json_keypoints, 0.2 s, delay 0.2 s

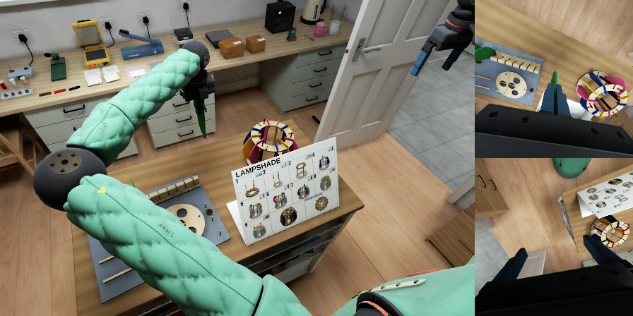R 629 -392 536, 0 0 -100, 0 100 0, 110. L 871 282 331, 0 0 -100, 27 -96 0, 3. Base. Camera 107 410 970, 61 -22 -76, -31 -95 3
{"right": {"points": [629.5, -391.9, 656.1, 629.3, -456.9, 536.1, 629.3, -326.9, 536.1]}, "left": {"points": [871.3, 281.1, 450.9, 873.9, 270.4, 330.9, 867.7, 292.7, 331.0]}, "base": [0.0, 0.0, 0.000]}

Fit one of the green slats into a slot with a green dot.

{"right": {"points": [630.5, -393.2, 655.4, 630.2, -458.2, 535.4, 630.2, -328.2, 535.5]}, "left": {"points": [918.9, 166.2, 447.3, 921.1, 156.1, 327.4, 914.9, 175.1, 327.3]}}
